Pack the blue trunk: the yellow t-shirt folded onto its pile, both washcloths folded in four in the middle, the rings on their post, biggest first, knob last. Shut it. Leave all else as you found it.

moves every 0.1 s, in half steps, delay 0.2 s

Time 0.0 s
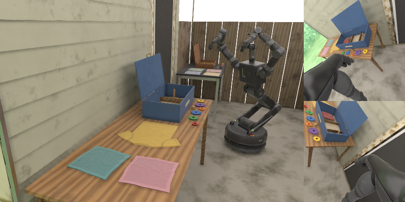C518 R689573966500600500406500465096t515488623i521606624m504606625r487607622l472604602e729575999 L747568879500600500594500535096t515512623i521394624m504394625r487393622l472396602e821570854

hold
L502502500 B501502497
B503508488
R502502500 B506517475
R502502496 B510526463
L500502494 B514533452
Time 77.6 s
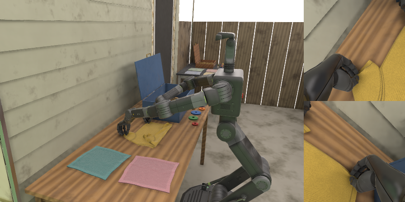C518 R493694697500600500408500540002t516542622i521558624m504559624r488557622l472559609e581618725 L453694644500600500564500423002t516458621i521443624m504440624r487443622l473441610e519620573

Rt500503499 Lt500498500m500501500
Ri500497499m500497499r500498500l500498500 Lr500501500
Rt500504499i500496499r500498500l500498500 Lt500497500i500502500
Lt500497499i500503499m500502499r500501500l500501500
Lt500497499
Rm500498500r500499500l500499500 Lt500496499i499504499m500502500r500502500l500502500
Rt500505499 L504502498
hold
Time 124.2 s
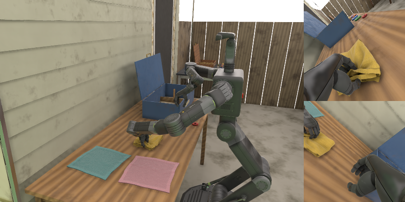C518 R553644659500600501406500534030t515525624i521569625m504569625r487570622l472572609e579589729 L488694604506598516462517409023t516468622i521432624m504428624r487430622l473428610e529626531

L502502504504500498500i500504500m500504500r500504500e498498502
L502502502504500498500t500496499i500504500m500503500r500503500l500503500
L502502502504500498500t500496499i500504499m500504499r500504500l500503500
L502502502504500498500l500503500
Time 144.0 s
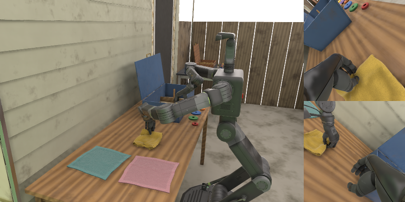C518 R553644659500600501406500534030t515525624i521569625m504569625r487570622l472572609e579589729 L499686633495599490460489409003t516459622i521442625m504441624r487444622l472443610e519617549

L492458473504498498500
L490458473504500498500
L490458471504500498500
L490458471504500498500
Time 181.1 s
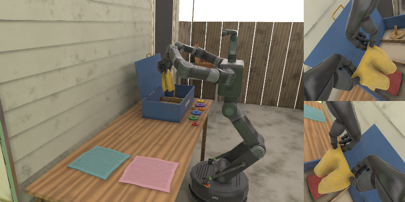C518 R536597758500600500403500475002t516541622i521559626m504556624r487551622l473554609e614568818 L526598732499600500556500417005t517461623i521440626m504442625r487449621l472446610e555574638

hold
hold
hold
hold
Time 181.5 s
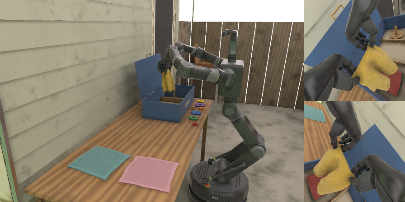C518 R536597758500600500403500475002t516541622i521559626m504556624r487551622l473554609e614568818 L526598732499600500556500417005t517461623i521440626m504442625r487449621l472446610e555574638

hold
hold
hold
hold
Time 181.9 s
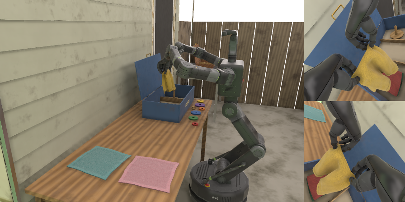C518 R536597758500600500403500475002t516541622i521559626m504556624r487551622l473554609e614568818 L526598732499600500556500417005t517461623i521440626m504442625r487449621l472446610e555574638

hold
hold
hold
hold
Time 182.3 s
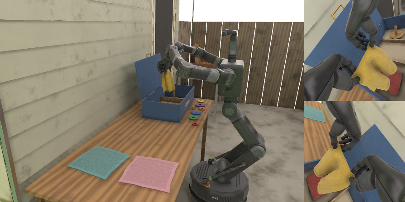C518 R536597758500600500403500475002t516541622i521559626m504556624r487551622l473554609e614568818 L526598732499600500556500417005t517461623i521440626m504442625r487449621l472446610e555574638

R498504502 L498504502500500502500
R494510506502500502500 L492510505
R485518511504500504500 L485518509500500504500
R481524515506500504500 L479524513500500506500
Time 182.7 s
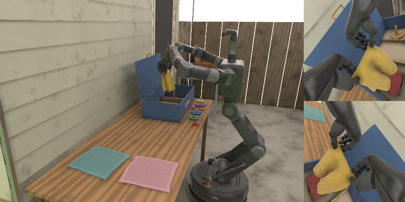C518 R535598758500600500403500475002t516541622i521559626m504556624r487551622l473554609e614568818 L526598732499600500556501417005t517461623i521440626m504442625r487449621l472446610e555574638

R475530516506500504500 L473528514500500508500
R473534516506500506500 L471532514500500508500
R473536518508500506500 L471534516499498510500
R473536518508500506500 L471536514499498510500
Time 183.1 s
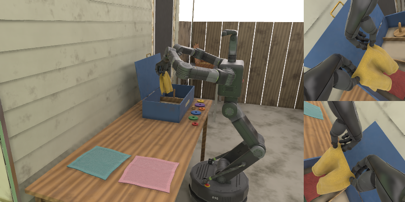C518 R531602761497600503403498475002t516541622i521559626m504556624r487551622l473554609e613570818 L521603734495600499556502417005t517461623i521440626m504442625r487449621l472446610e554576640

R473536518508500506500 L471536514499500510500
R473538516505502508500 L471538512499500510500
R475540514505502508500 L473538512499500510500
R475538513506500506500 L473538510500498508500
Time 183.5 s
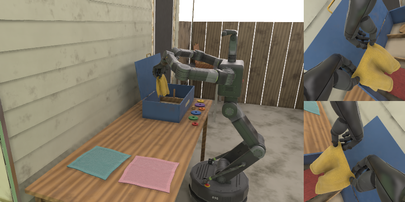C518 R525609765493599508403495475002t516541622i521559626m504556624r487551622l473554609e612574818 L515609738489599499556505417005t517461623i521440626m504442625r487449621l472446610e552579643

R475540511506500506500e490514493 L473540508502500508500
R475540511505500508500 L473542508502500508500e498518504
R475542511503500510500 L475542509503500510500e498514504
R477542511503500510500 L477542509503500510500e498518504
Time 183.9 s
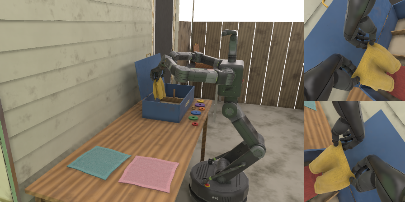C518 R519617767489599512404492475002t516541622i521559626m504556624r487551622l473554609e610578817 L509617740484599499556509418005t517461623i521440626m504442625r487449621l472446610e552583645

R479544511504500508500 L478544507504500508500
R479542509504500508500 L478542507504500508500
R482542507502500508500 L480540505504500508500
R484536507502500508500 L484536505502500508500
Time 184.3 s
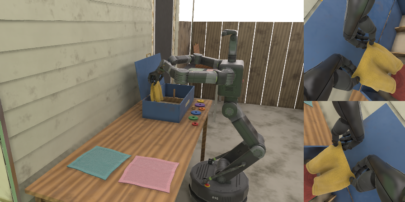C518 R514625769483597514404487475002t516541622i521559626m504556624r487551622l473554609e609582816 L504625742478598501555513418005t517461623i521440626m504442625r487449621l472446610e551587646

R490528505 L488528503502498506500
R494520504502500504500 L494520502
L496510500502500502500
R500504502
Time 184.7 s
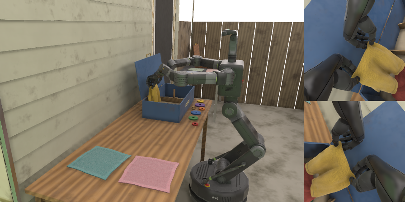C518 R511632770479597515405483474002t516541622i521559626m504556624r487551622l473554609e608586816 L500632743474596502555517418005t517461623i521440626m504442625r487449621l472446610e551591647

hold
L502500498
hold
hold
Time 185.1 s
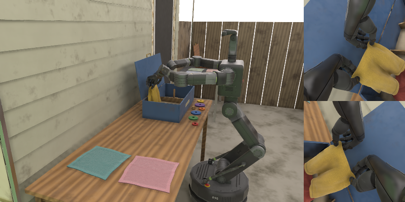C518 R510633771478596516405483474002t516541622i521559626m504556624r487551622l473554609e608587816 L500632743473596503555518418005t517461623i521440626m504442625r487449621l472446610e551592647

hold
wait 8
R502502502502500504500 L500504500502500504500
R500508504503500510500 L498508502503500510500
R498516504505500516500 L498516502505500516500
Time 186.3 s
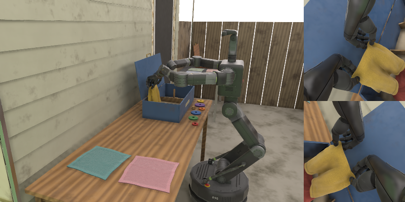C518 R510633771478596516405482474002t516541622i521559626m504556624r487551622l473554609e608587816 L500632743473596503555518418005t517461623i521440626m504442625r487449621l472446610e551592647

R500520504507500520500 L500520502507500520500
R502526502509502521500 L502526500509500523500
R506530500509500521500 L506532500509500521500
R514536497505500514500e509528511 L512534497505500514500
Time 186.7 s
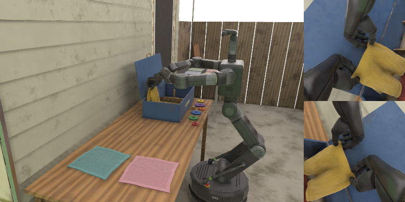C518 R509635772468593519407473473002t516541622i521559626m504556624r487551622l473554609e609590817 L499635744463593506553526419004t517461623i521440626m504442625r487449621l472446610e551595646

R520534495502500508500 L520534493e505522486
R527528492m500497499 L527526490e505512484
R529520490 L529520488e505508484
R535516488 L533516488
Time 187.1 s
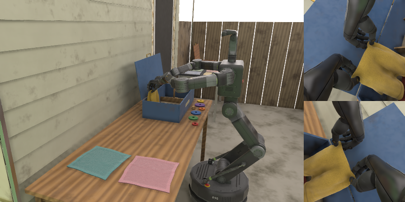C518 R511641771460589522410467473001t516541622i521559626m504556624r487551622l473554609e611595819 L501642743455589509550533420004t517461623i521440626m504442625r487449621l472446610e552601643

R537512488500500498500 L537512486500500498500
R539510488 L539510486
R539512486500500498500 L539512486
R537516486498500496500 L537516486498500496500
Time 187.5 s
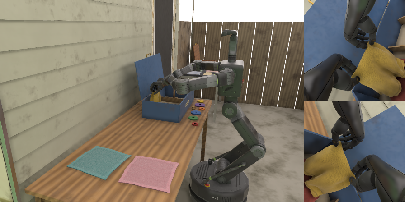C518 R517644769461589522410467473001t516541622i521559626m504556625r487551622l473554609e613598821 L507644741456589509550533420004t517461623i521440626m504442625r487449621l472446610e553603640

R535516488498500494500 L533516486498500494500
R533518490498500494500 L531518488498500494500
R533520490498500494500 L531522488496500494500
R531522490496500494500e506504504 L533522488496500494500
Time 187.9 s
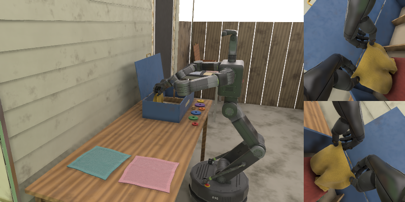C518 R524647766463590521409469473001t516541622i521559626m504556625r487551622l473554609e614600823 L514647739458591508551531420004t517461623i521440626m504442625r487449621l472446610e554605637

R531522490496500494500e504504502 L531522488496500494500
R531524490498500494500e504506502 L531522490498500494500
R531524490498500494500e504508502 L529524490498500494500
R529524490496500492500 L529524490496500492500
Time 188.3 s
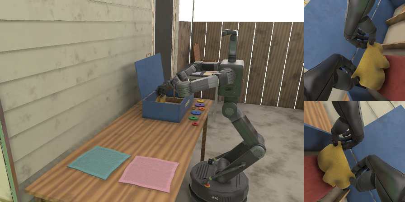C518 R530651764467592520408472474001t516541622i521559626m504556625r487551622l473554609e616601824 L520651736462592506552527419004t517461623i521440626m504442625r487449621l472446610e555606635

R529524490496500492500 L529524488496500492500
R529526492497500490500 L529524490496500492500
R529526492497500490500 L529526490496500492500e502502494
R527526492497500490500 L527526490497500490500e502502496
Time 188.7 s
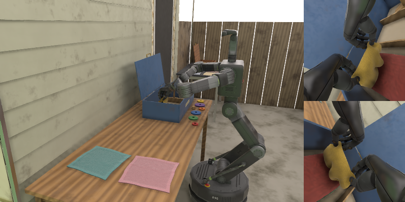C518 R535656762472594518406477474001t516541622i521559626m504556625r487551622l473554609e616603824 L525656734467594505554523419004t517461623i521440626m504442625r487449621l472446610e556608633

R527526492496500492500 L525526489497500490500e502502496
R525524491496500492500 L523526491496500492500
R520522493498500494500 L520522493496500494500
R516518495498500494500 L516516495498500494500
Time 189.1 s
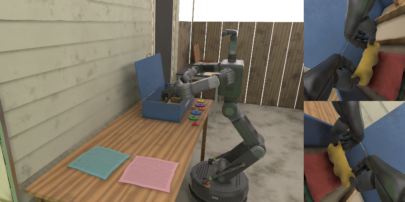C518 R541661760478596516405482475001t516541622i521559626m504556624r487551622l473554609e617604824 L530661732473596503555518418004t517461623i521440626m504442625r487449621l472446610e557609632

R512514497 L512514495
hold
hold
hold
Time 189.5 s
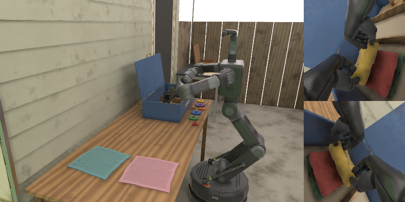C518 R544664759481597514404485475001t516541622i521559626m504556624r487551622l473554609e617606824 L533664731476597502556515418004t517461623i521440626m504442625r487449621l472446610e557610632

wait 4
R504504498500500498500 L504504498498500498500
R508508498 L506506498
R512512497498500496500 L510512497498500496500
R514516497496500494500 L514516495498500496500
R516520495496500494500 L516520493498500494500
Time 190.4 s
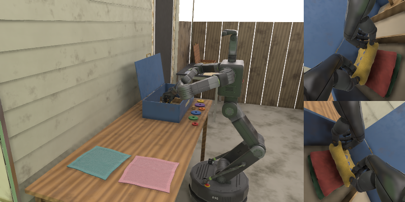C518 R544665758482597514404486475001t516541622i521559626m504556624r487551622l473554609e617606824 L534665731477597501556514418004t517461623i521440626m504442625r487449621l472446610e557610632

R516522495498500494500 L516522493496500492500
R518524493498498492500 L516524493496500492500
R516524495496498492500 L516524493496500492500
R516526495496500492500 L516526493496500492500
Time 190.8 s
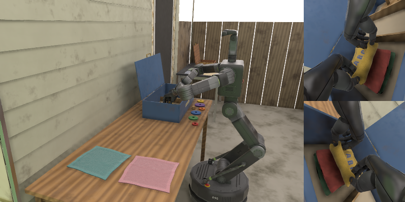C518 R547669757486598513404490475001t516541622i521559626m504555624r487551622l473554609e618608824 L537669730482598499556510418004t517461623i521441626m504443625r487449621l472446610e557611632

R514526497496500492500e498502498 L514526495496500492500
R514524495496500492500 L512524497496500492500
R510520497496500492500 L510520497498500494500
R508516498t500509497 L508516496498500494500
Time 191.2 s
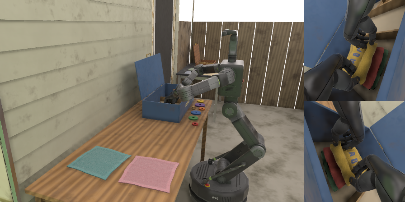C518 R550673756492599510403495475001t516541622i521559626m504555624r487551622l473554609e618610824 L540673729487599497557505418004t517461624i521441626m504443625r487449621l472446610e558613632

R506514500500500496500 L506514496
R504508500500500498500 L504508498
Ri500490497
hold
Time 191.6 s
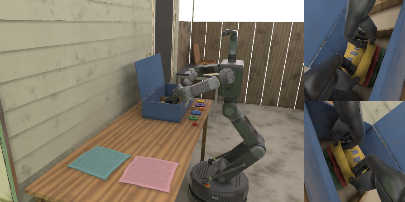C518 R552676756496599509403498475001t516541623i521559626m504555624r487551622l473554609e618610824 L541676728491599496557502418004t517461624i521441626m504443625r487449621l472446610e558614632

Rl500499500
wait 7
Rt500508498i499491497 L500500500t500490496i499510497
Rt500507498 L500500500500500498500t499491497i500509497
R502500500500500498500t499504499i499494498m500499500r500502500l500502500 Lt499494498i500507498m500502499r500498500l500498500
Rt499498500i500498498m500502500r500506500l499506500 L500500500t499500500i500502499m500499500r500494500l500494500
R500498500t498492501i500502499m500506501r500508500l500510500 L500500500498500500500t498506500i500498499m500496500r500491500l500491500
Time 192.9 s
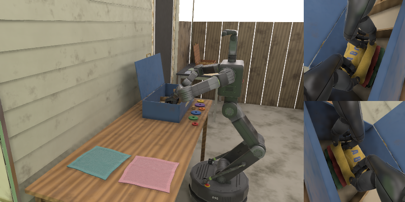C518 R552676756496599509403498475002t517541623i521559626m504555624r487551622l473553609e618610823 L541676728491600496557502418005t517461624i521441626m504443625r487449621l472446610e558614632

Rt498493501i500500499m500504500r500507500l500507500 L500498500t498505500i500499499m500497500l500494500
R500498500498500500500t499490501i500505500m500507501r500508500l500508500 Lt498508500i500496499m500493500r500492500l500493500
R500500500498500498500t500496500i500503500m500503500r500504500l500504500 L500500500500500498500t499505500m500497500r500496500
Rt500494500i500506500m500506500r500506500l500506500 L500500500t500505500i500495500m500495500r500494500l500493500e496490502
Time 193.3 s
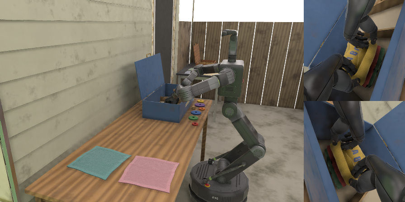C518 R552676756497600509403499475010t515535624i521560625m504560625r487559622l472561609e618610823 L541676728492600495557501418012t515466624i521439625m504440625r487441621l472439610e558614633

R500500500t500498500i500502500m500502500r500503500l500502500 L500498500500500498500l500496500e496490502
R500498500t500495500i500505500m500505500r500506500l500505500 Lt500504500i500495500m500495500r500495500l500495500
Rt500497500i500503500m500503500r500503500l500503500 Li500497500
R500498500500500498500t500494500i500506500m500506500r500505500l500506500 L500500500t500505500i500495500m500495500r500495500l500495500
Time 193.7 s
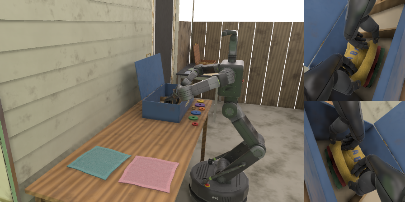C518 R551676756498600508403500475021t515529624i521565625m504565625r487565622l472567609e617610823 L541676728493600495557500418022t515472624i521435625m504435625r487434621l472432610e557613633

Rt500498500i500502500m500502500r500502500l500503500 L500500500498500498500
Rt500495500i500505500m500505500r500505500l500505500 Lt500505500i500496500m500495500r500495500l500495500
R500500500498500500500
Rl500503500 L500500500
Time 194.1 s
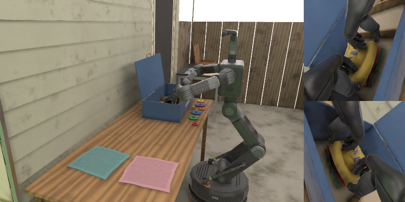C518 R551675756499600508403501475031t515524624i521570625m504570625r487570622l472572609e617609823 L541675728493600495557500418032t515476624i521430625m504430625r487429621l472427610e557612633

hold
hold
L502500500
hold
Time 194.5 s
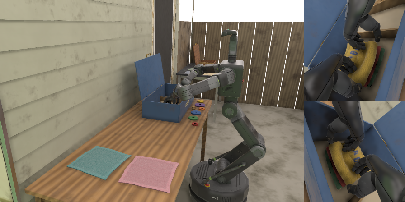C518 R551675756499600508403501475037t515521624i521573625m504573625r487573622l472576609e617609824 L541675728494600494557499418038t514480624i521427625m504427625r487426621l472424610e557612633

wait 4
R502500500500500498500 L502500500500500498500
R502498500498500496500t500501500i500499500m500499500r500499500l500499500 L502498500500500494500t501499500i500501500m500501500r500501500l500501500
R504496500495500492500t501505500r500495500l500495500 L502496498499500490500t501496500r500505500l500505500
R504494498493500490500t500502500m500498500r500498500l500498500 L504494498499500488500t500498500r500502500l500501500
R506494498493500488500t500503500m500499500r500495500l500495500 L506494496499500486500t500498500r500504500l501504500
